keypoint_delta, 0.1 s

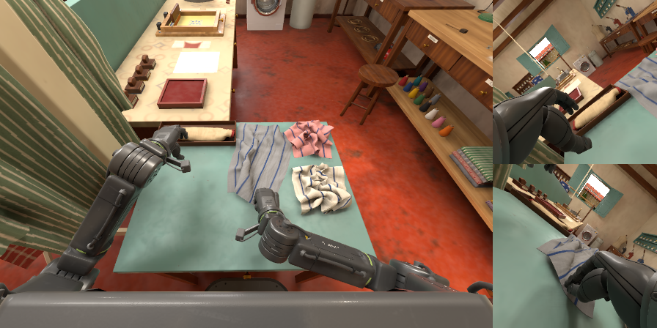R 36 557 250, -10 95 30, 0 -30 95, 0, tips 13 37 103, 20 40 105, 6 41 104, -9 36 47, -18 35 43. L -185 426 366, 5 93 37, 0 37 -93, 50, tips 13 -8 105, 20 -70 105, 5 -71 106, -8 -34 55, -18 -33 50. Base. Head 0 54. Camera 1369, 0 81 58, 100 0 0

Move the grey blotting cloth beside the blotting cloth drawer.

R500506483499502493499500502t501506498i499495498m499496499r500500501l500500500 L500500501501502495501499503t500500500i500501500m500501500r499500500l501501500 B500500500 E501500
